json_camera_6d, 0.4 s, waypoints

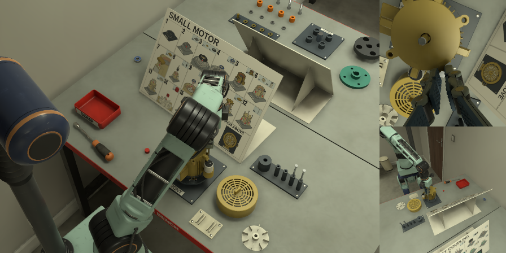R 65 48 1593, 0 62 78, 6 -78 62, 9. Base. Camera 1458, 1 -62 -78
{"arm": {"position": [0.065, 0.048, 1.593], "rotation": [-0.998, -0.047, 0.034, 0.058, -0.780, 0.623], "gripper": 0.009}, "base": [0.000, 0.000, 0.000]}

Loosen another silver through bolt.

{"arm": {"position": [0.064, 0.049, 1.594], "rotation": [-0.896, 0.344, -0.282, -0.445, -0.704, 0.554], "gripper": 0.024}, "base": [0.000, 0.000, 0.000]}
